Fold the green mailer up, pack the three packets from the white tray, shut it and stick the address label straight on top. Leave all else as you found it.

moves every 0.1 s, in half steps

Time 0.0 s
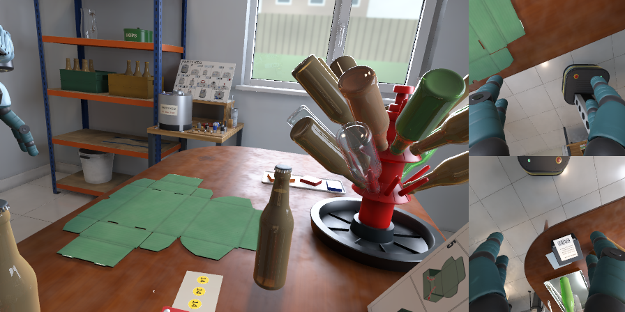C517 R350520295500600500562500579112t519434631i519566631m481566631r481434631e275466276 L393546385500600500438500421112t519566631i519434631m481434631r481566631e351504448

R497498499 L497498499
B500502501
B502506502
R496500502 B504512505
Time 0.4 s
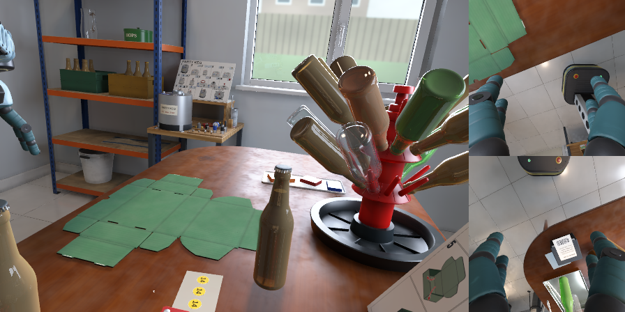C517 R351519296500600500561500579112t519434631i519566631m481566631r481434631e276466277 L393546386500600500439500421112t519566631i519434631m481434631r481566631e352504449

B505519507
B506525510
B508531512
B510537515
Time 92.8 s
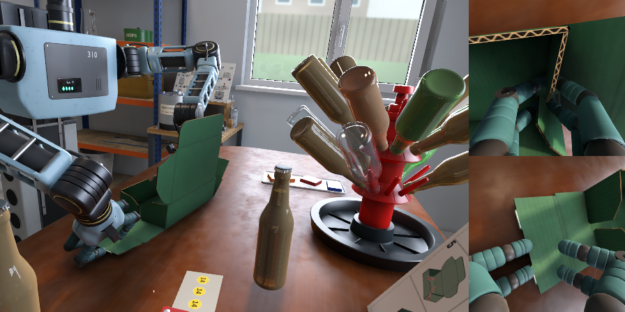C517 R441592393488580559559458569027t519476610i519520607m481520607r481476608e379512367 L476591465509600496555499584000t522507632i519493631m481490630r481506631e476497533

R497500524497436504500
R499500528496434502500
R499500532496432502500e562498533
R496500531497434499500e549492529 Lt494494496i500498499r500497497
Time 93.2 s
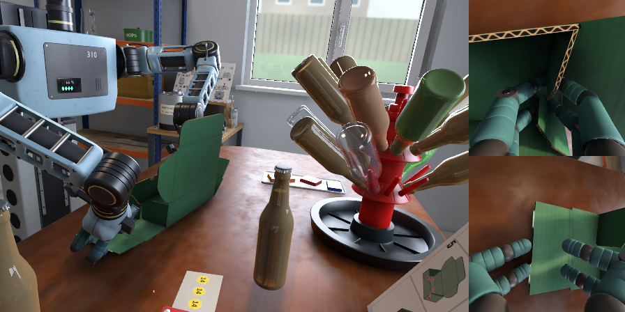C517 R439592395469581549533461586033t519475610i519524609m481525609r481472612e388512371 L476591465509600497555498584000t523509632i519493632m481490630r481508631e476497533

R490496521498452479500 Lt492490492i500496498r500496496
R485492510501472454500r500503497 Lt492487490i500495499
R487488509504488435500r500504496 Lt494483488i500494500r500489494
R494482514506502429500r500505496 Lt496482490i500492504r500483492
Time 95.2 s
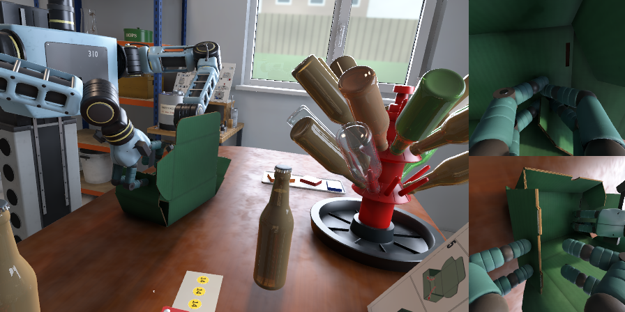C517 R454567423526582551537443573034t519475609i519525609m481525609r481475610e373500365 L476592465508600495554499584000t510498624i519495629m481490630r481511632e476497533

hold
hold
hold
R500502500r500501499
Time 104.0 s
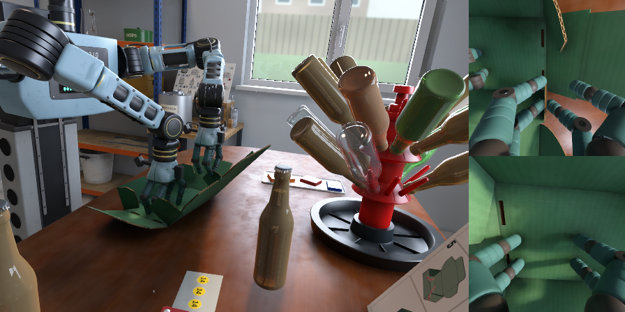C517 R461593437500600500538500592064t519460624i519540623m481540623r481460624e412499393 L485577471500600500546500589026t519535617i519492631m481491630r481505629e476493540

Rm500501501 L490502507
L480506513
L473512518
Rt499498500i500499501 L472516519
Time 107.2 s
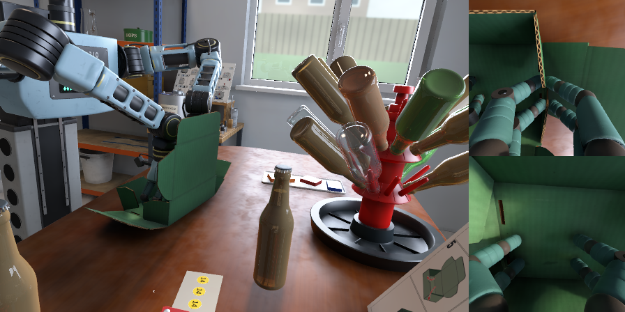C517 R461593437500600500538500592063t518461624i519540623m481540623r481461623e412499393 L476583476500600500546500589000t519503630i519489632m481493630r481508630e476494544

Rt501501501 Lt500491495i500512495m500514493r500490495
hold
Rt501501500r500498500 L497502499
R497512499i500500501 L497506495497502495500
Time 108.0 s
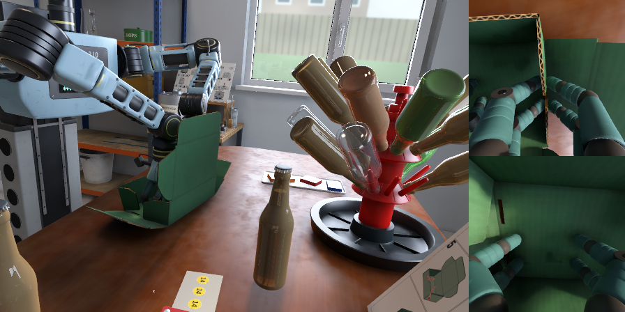C517 R461593437500600500538500592063t519460624i519540624m481540624r481459624e412499393 L476586474506600497550499586000t518506629i519490632m481491631r481507630e476494543

Rt500501500i500501501 L499528485495508491500t501501499i500511496m500501500r500490499e504522487
Rr500499500 L496528488497506495500t501497498i500511496m500505499r500489497e504528491
Rt499500500m500498500r500501500 L497528490t501493498m500509497r500489495e504530491
L495530491e504530491
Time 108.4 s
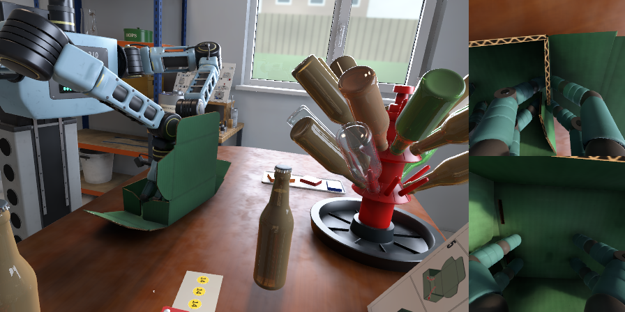C517 R461593437500600500538500592063t519460623i519540624m481540624r481459624e412499393 L476589472509599495553499585000t519508630i519494631m481488632r481503630e476497541

L495530494e503524489
L496526497i500497501r500503498
Rt500500501 Li500496501r500506499
Rm500499500 Li500494501r500507498
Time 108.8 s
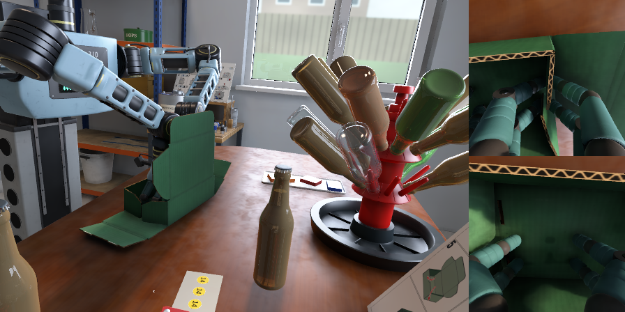C517 R461593437500600500539500592063t518460623i519539624m481540624r481459623e412499393 L475591472509599495553499585000t520507630i519493630m481492631r481509630e477499540

Ri500502501r500501500 L497516499i500493503r500502498
Li500492504m500505498r500495498
Rr500502500 Li500495504r500489498
hold
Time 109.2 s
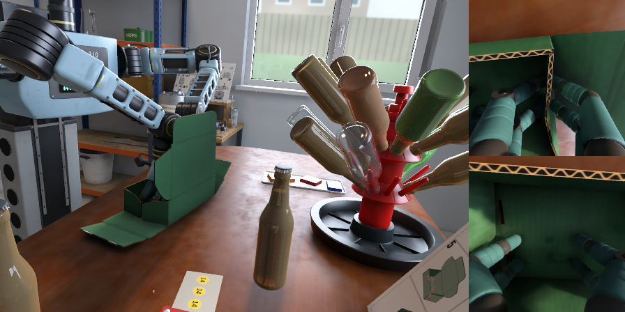C517 R461593437500600500539500592063t518460624i519539624m481540624r481460623e412499393 L476591472509599495553499585000t520507630i519493630m481494630r481510629e477499540

hold
Li500498502
Li500498503
R496504497t500509491i500489488m500488488r500513488
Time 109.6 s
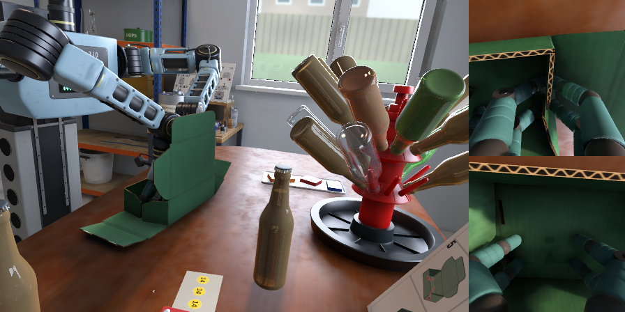C517 R461593437500600500539500592063t518461624i519540624m481540623r481460623e412499393 L475591472509600495553499585000t520507630i519493630m481493631r481509630e477499540

R496484497t500513487i500487487m500486487r500514487 Li500499503
R497456499i500487488
R497422504t501505496i500497498m500498498r500502498
R491408500502500499500t500510496i500485493m500486493r500514493
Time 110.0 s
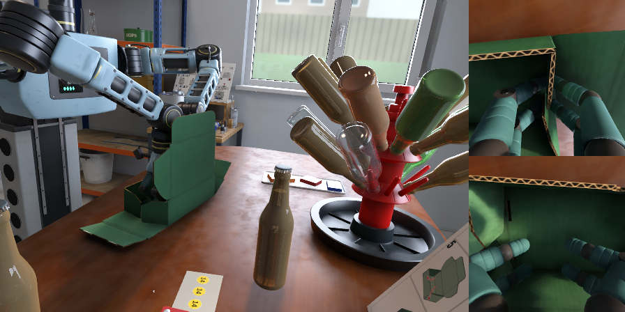C517 R460586437500600500539500592038t519473612i519528613m481527612r481473612e411496392 L475591472508600496553499585000t520508630i519494630m481493631r481509630e477499540

R481412485504502498500t500501499i500499499m500499499r500501499
R470430464510504497500t499507495i500488493m500488493r500512493
R458460436515508494500t500497499i500504499m500504499r500496499e426476431
R452492426517510493500t500498500m500504500r500496500
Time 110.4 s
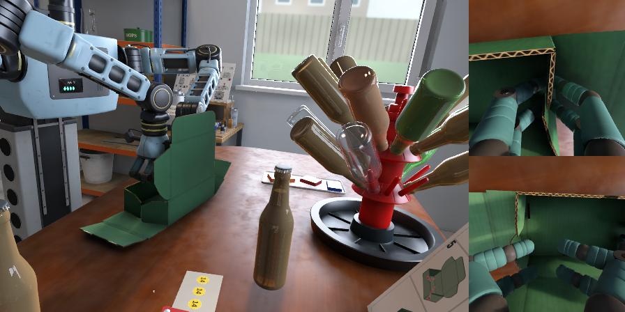C517 R456576431503600505541494591027t519478609i519520608m481520608r481480608e403489384 L475591472508600495553500585000t520508630i519494630m481493631r481509630e477499540

R454528429517508493500
R465554446513506495500
R479572468508504498500
R491570487
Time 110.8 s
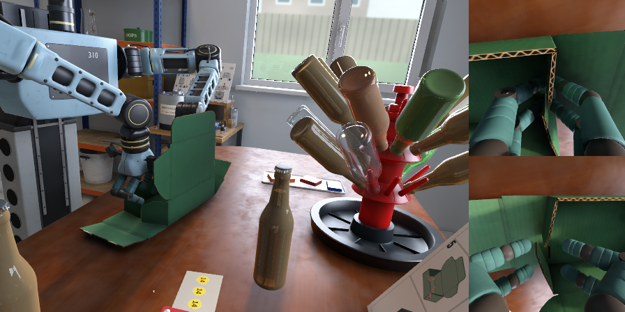C517 R450584423506599512544486589033t519475610i519525609m481525610r481475609e393493376 L475591471508600496553499585000t520508630i519494630m481493631r481509630e477499541

R496550497
R503526505
R508508520
R515502533
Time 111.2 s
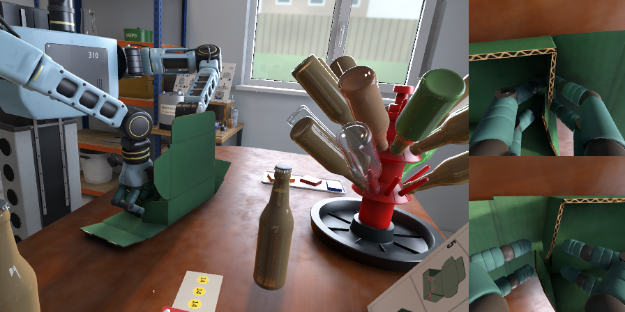C517 R451589424506599512544486589033t519475610i519525609m481525610r481475609e395496376 L475591471508600496553499585000t520508630i519494630m481493631r481509630e477499540

R520500544
R522500547
R522500547
R520500544
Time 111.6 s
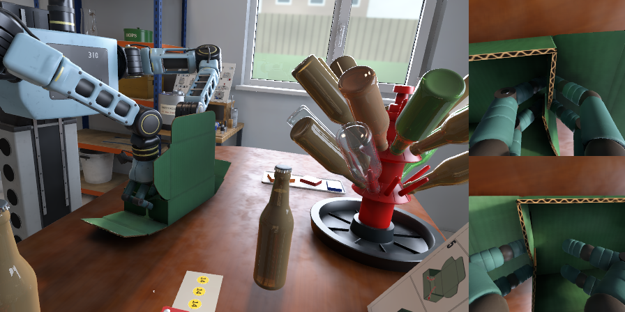C517 R454589431506599512544487589034t519474610i519525609m481525610r481475610e400496380 L475591471508600496553499585000t520508630i519494630m481493631r481509630e477499540

hold
R503490505502500499500t500501499
R483466468505500497500
R469442437511498494500
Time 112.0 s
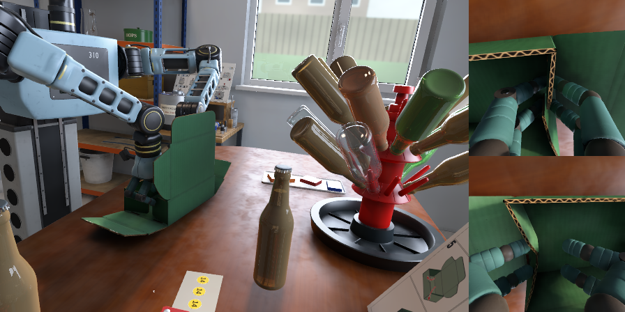C517 R454586431507599514544485589033t519475609i519525609m481525610r481475610e401496381 L475591471508600495553500585000t520508630i519494630m481493631r481509630e477499540

R458424420518494491500
R454428411524486490500
R448450401527476491500e369510435
R443476390526466493500
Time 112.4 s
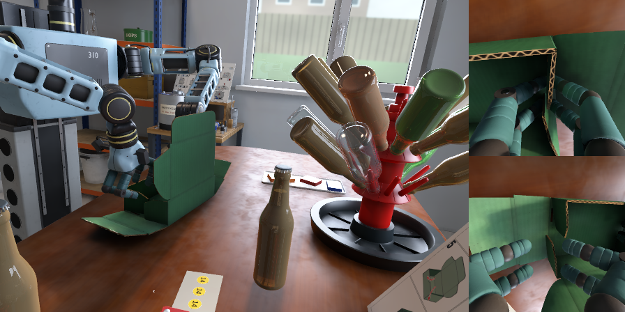C517 R447575417510596527535471589033t519475609i519525609m481525610r481475610e382494369 L475591471508600496553499585000t520508630i519494630m481493631r481509630e477499540

R439494383524460494500
R437502384524458494500
R439504387524460494500
R448504405521466496500
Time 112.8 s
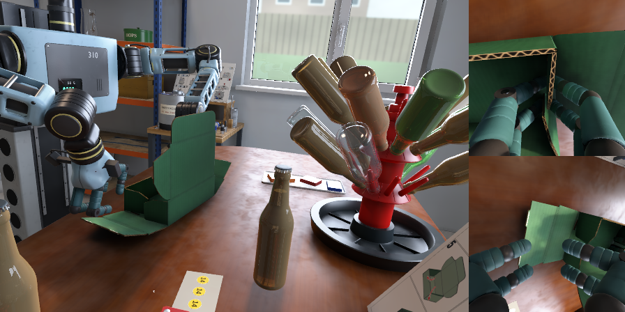C517 R437575398506591541514458590033t519475609i519525609m481525610r481475610e364500364 L475591471508600496553499585000t520508630i519494630m481493631r481509630e477499540

R466504439512478498500
R483502471
hold
hold
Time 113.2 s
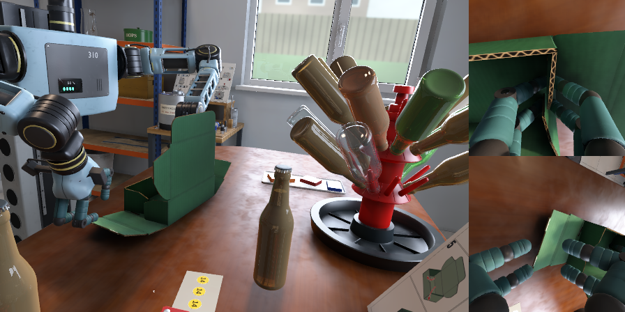C517 R434575393504589545507454589033t519475609i519525609m481525610r481475610e359502363 L475591471508600496553499585000t520508630i519494630m481493631r481509630e477499540

hold
R507480514
R513466525
R510494520500498500500
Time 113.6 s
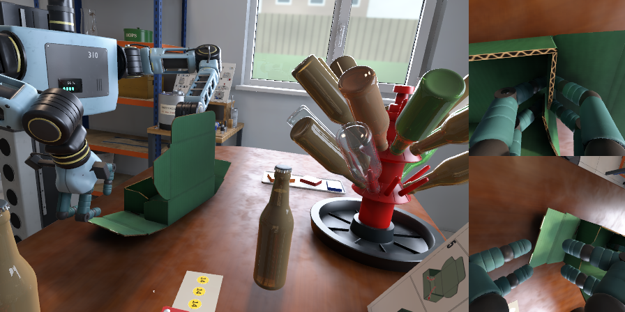C517 R435572395504589545507455589033t519475609i519525609m481525610r481475610e360502363 L475591471508600496553499585000t520508630i519494630m481493631r481509630e477499540

R503540505
R497576495
R495586491
R496578497e522518504
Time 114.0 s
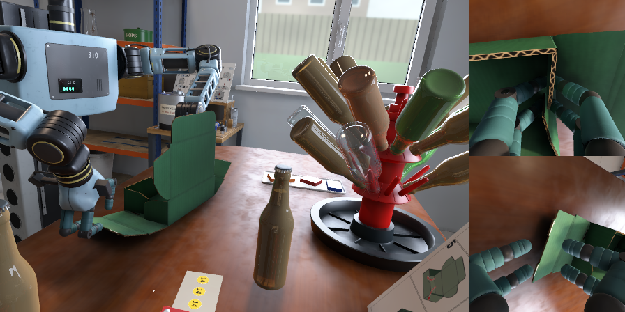C517 R435583394503589546506454589033t519475609i519525609m481525610r481475610e363504363 L475591471508600496553499585000t520508630i519494630m481493631r481509630e477499540

R499562503
R505540513
R510520524
R514506531
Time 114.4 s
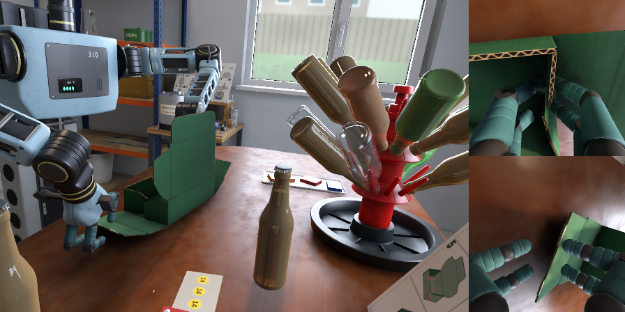C517 R436590396503589545507454589033t519475609i519525609m481525610r481475610e366506364 L475591471508600496553499585000t520508630i519494630m481493631r481509630e477499540

R516500535
R517498536
R517498536500502500500
R519490537503512501500
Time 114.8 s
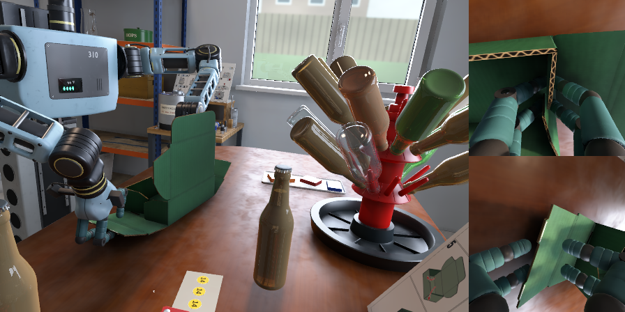C517 R439590402504589545507455589033t519475609i519525609m481525610r481475610e369506364 L475591471508600496553499585000t520508630i519494630m481493631r481509630e477499540

R524482537506524499500
R527472538508544498500
R529464539508556498500
R529454539510554497500
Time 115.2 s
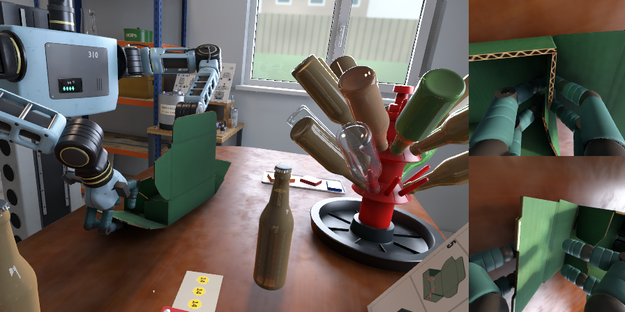C517 R443585408515587546527451583033t519475609i519525609m481525610r481475610e369505364 L475591471509600496553499585000t520508630i519494630m481493630r481509630e477499540

R527444540513542495500
R527438543514524493500
R526436550514512493500
R527438556511504494500
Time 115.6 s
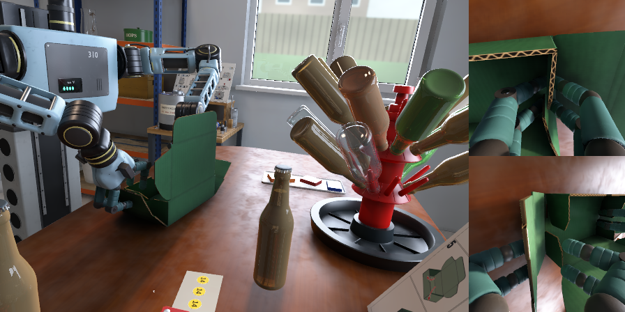C517 R448575415525583549537445575034t519475609i519525609m481525610r481475610e367502364 L475591471509600496553499585000t520508630i519494630m481493630r481509630e477499540

R531444563t500500501
R533452568e548474514
R534462570e554472517
R525474552
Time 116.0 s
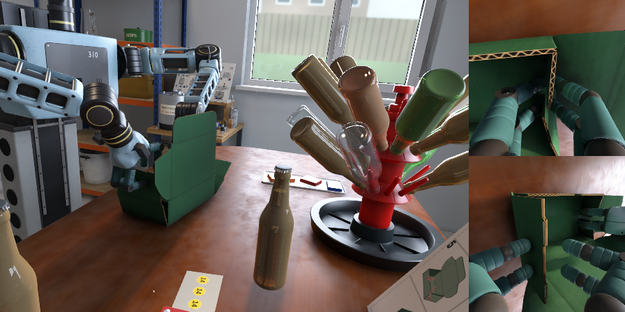C517 R453568426525582551537443574034t519475610i519525609m481525610r481475610e373498366 L475591471508600496553499585000t520508630i519494630m481493630r481509630e477499540

hold
R504496512t500500499
hold
hold
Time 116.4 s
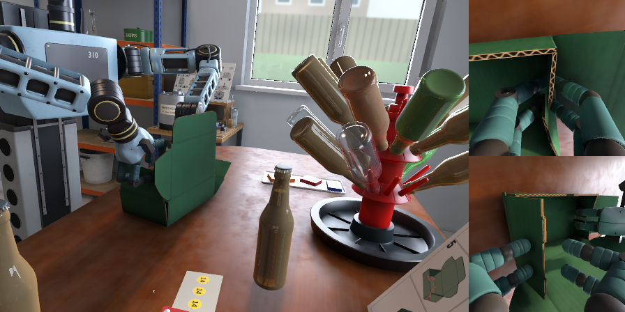C517 R454567428526582551537443574034t519475609i519525609m481525610r481475610e376497367 L475591471508600496553499585000t520508630i519494630m481493630r481509630e477499540

hold
R478494466499496498500t500491508i500510508m500510508r500490508
R458490432498494496500t500489509r500488510
R442490402498492496500t500489508r500487509
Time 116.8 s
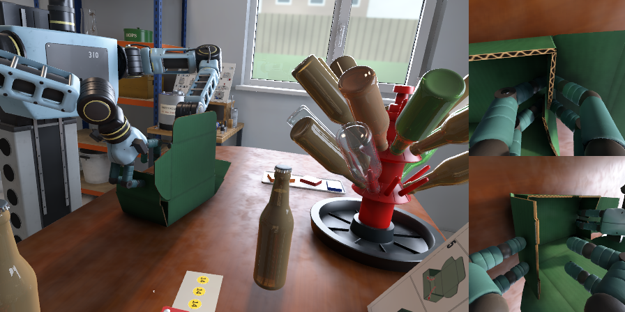C517 R451566422526582551535443574050t519466617i519532616m481532616r481466617e372498365 L475591471508600495553499585000t520508630i519494630m481493630r481509630e477499540

R437496391496494497500t500496503r500491506
R439508387496494500500t500501500
R440522389494496501500t500502499r500502499
R443534390493498504500r500505497
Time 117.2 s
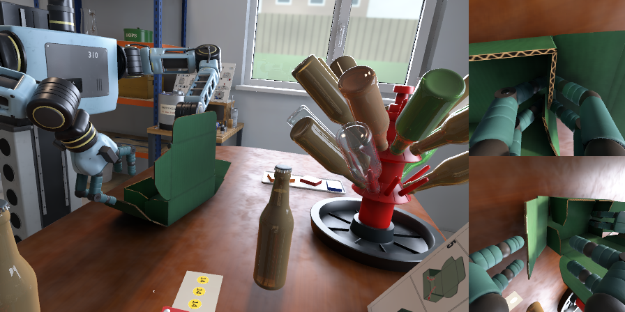C517 R441567404525583550532444577053t519465618i519534617m481535617r481461620e356501363 L475591471508600496553499585000t520508630i519494630m481493630r481509630e477499540

R445544391491500505500
R451562401489500506500
R458574416489500506500
R470562443
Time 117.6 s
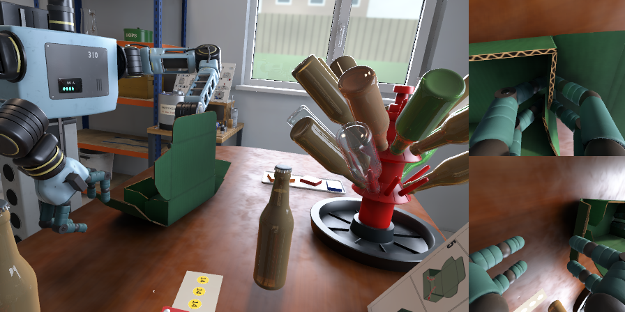C517 R433577389523586546533448579052t519466617i519534617m481535617r481465618e348505363 L475591471508600496553499585000t520508630i519494630m481493630r481509630e477499540

hold
R494514488496500502500
hold
hold
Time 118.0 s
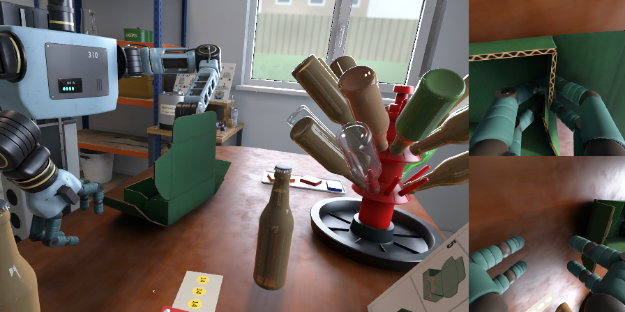C517 R432580386522587545533450580052t519466617i519534617m481535617r481465617e348506363 L475591471508600496553499585000t520508630i519494630m481493630r481509630e477499540

hold
R519512537498500501500e529492499
R535522572496500502500e555488498
R543510588495500503500
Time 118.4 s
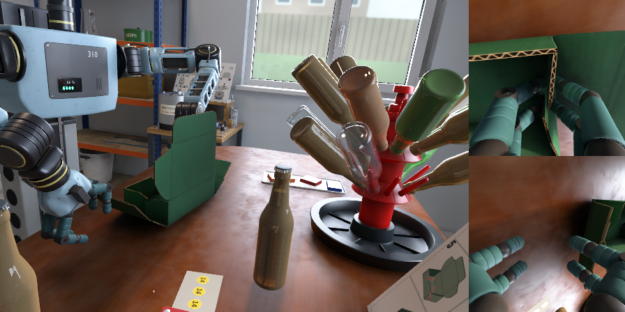C517 R435582392521587544534451580052t519466617i519534617m481535617r481465617e351505363 L475591471509600496553499585000t520508630i519495630m481493630r481509630e477499540

R539486579
R533466568496500502500
R531460563496500502500
R531460565495500503500
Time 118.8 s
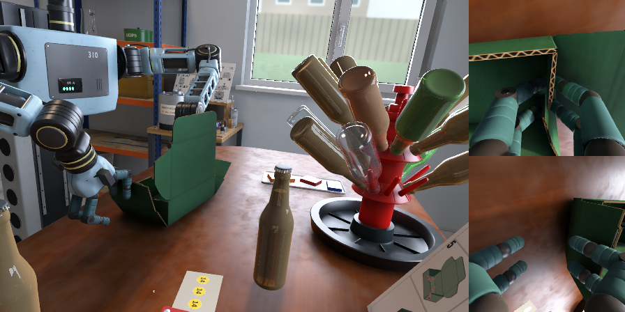C517 R440578403520589542535454582052t519466617i519534617m481535617r481465617e359502363 L475591471509600496553499585000t520508630i519494630m481493630r481509630e477499540

R530464566495500503500
R532470569494500501500
R532478571492500502500
R535486572488500504500
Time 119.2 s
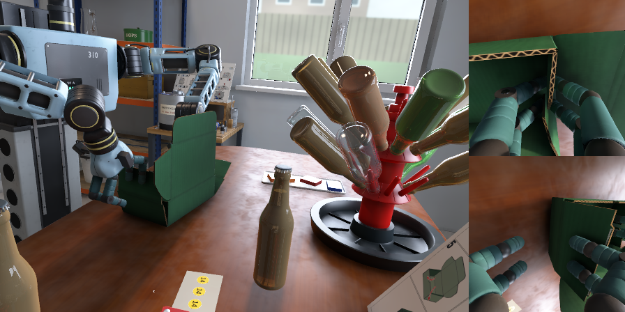C517 R446573414519591538535458583052t519466617i519534617m481535617r481465617e368498364 L475591471509600496553499585000t520508630i519494630m481493630r481509630e477499540

R535496572484500508500e590466530
R534512570482500509500
R531528563482500509500
R525544552478500509500m500501500
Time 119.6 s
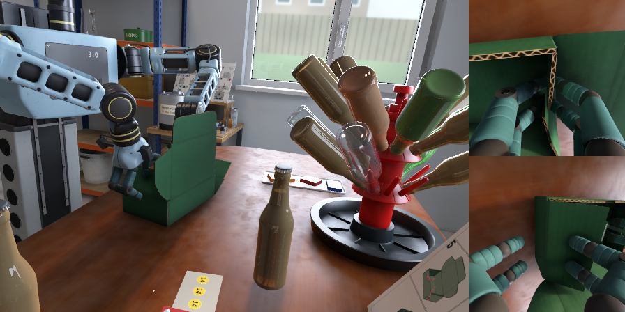C517 R451575425514595529537468587052t519466617i519534617m481532617r481465617e382494369 L475591471509600496553499585000t520508630i519494630m481493630r481509630e477499540

R518558538474500511500
R507570519472500512500m500503501
R498570501475500513500
R496552493482500509500m500501500
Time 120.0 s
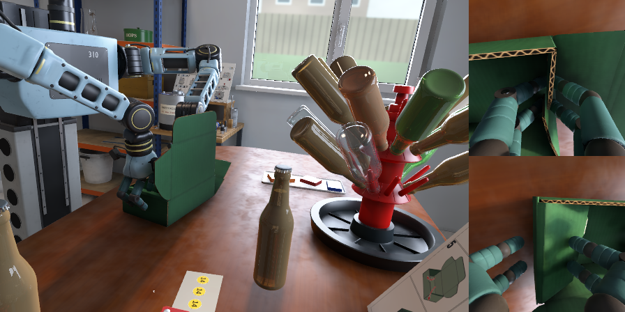C517 R452586427507599515539483591052t519466617i519533617m481535617r481465617e395494377 L475591471508600496553499585000t520508630i519494630m481493631r481509630e477499540

Ri500502501
hold
Ri500502501
Ri500502501
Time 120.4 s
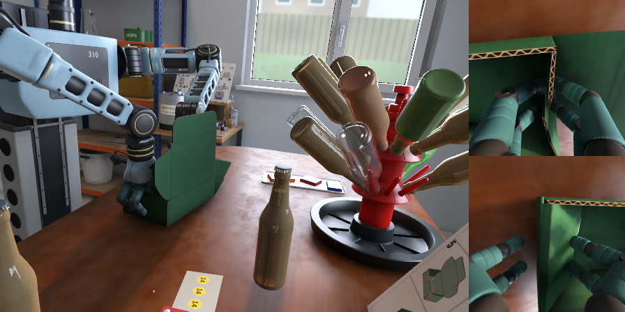C517 R452588427506599513539486591053t519466617i519534617m481534617r481465617e398495378 L475591471508600495553499585000t520508630i519494630m481493631r481509630e477499540

hold
R496502500495502496500t500506495i500500501m500493495r500507495
R489506501488504490500i500499500
R482510505484504486500t500506495m500499500r500506495e495506496
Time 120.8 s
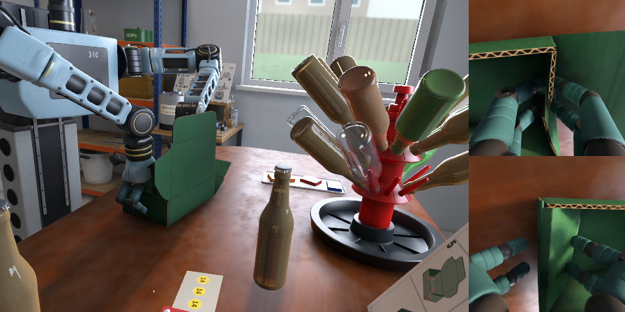C517 R451589427509599509540488591048t519471613i519535618m481530614r481471614e398494379 L475591471508600495553499585000t520508630i519494630m481493631r481509630e477499540

R480512510482504487500t500504497i500499500m500503502r500504496e485554481
R482510518484500486500t500503497e460640462 Le502510499
R484508504481506485500r500502498e439690464
R485508492479510482500t500503498r500503498e430696482
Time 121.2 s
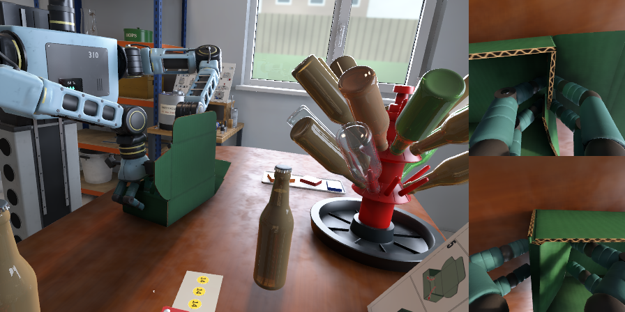C517 R449590429516599500540494591045t519475610i519535618m481533616r481474611e394510374 L475591471508600495553499585000t520508630i519494630m481493631r481509630e477500541

R485508483479512482500t500504499r500503498e436660502
R488506486485510488500r500503499e455604508
R492504489t500505499r500504499e471556506
R494504489t500505500i500499500r500505500
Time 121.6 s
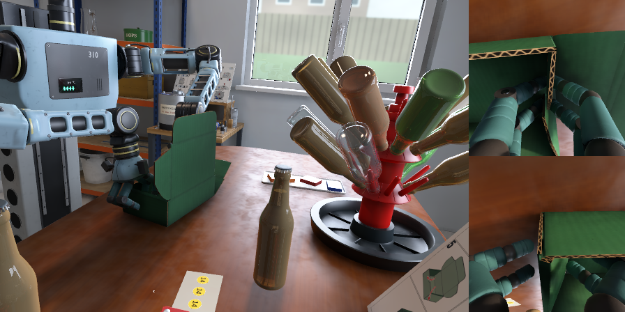C517 R447591427522597492544498590040t519479609i519536618m481533616r481477609e385530375 L475591471508600495553499585000t520508630i519494630m481493631r481509630e477500541

Rt500505500r500505500
R496502493t500505500i500499500r500505500
Rt500505500r500505500
R497502495t500505500i500499500r500505500
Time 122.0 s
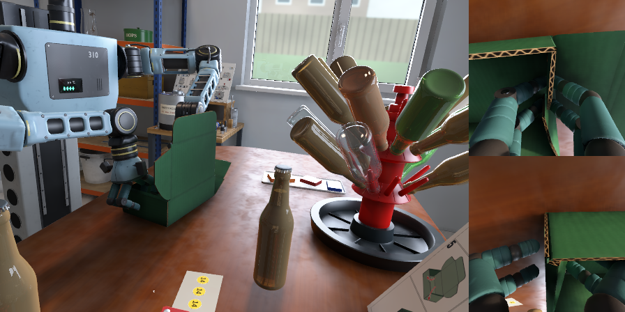C517 R446591426522597491545498590035t519485609i519536618m481533616r481483609e384531374 L475591471508600496553499585000t520508630i519494630m481493631r481509630e477500541

R497502495t500505500i500499500r500505500
R496502493t500505500r500505500
R496500493t500505500r500505500
R496500493t500505500i500499500r500505500
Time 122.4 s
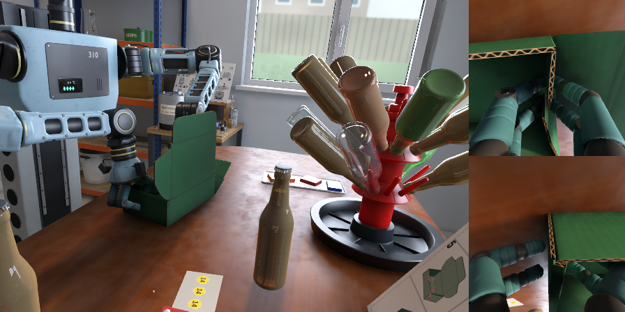C517 R446591425522597491544498590029t519491609i519537619m481533617r481489609e383531374 L475591471508600496553499585000t520508630i519494630m481493631r481509630e477500541

Rt500505500r500505500
Rr500505500
Ri500499500r500505500
Rt500502498i500491498m500492498r500504497
